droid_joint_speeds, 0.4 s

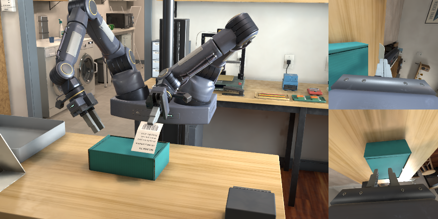R joints -6 46 -13 87 32 52 68, 537 -100 136, 2 58 -81, -100 5 0, 28. L joints 18 51 41 123 32 -64 30, 553 98 179, 88 -4 -47, 47 -2 88, 0. Torso joints 527. Base. Camera 1635 426 549, -93 -25 -28, -26 97 1

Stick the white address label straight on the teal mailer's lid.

[0.00, 0.00, 0.00, 0.00, 0.00, 0.00, 0.00, 0.75, -0.48, 0.45, -0.01, 0.00, -0.01, -0.67, 0.19, 1.00, 0.001, 0.000, 0.000, 0.000]
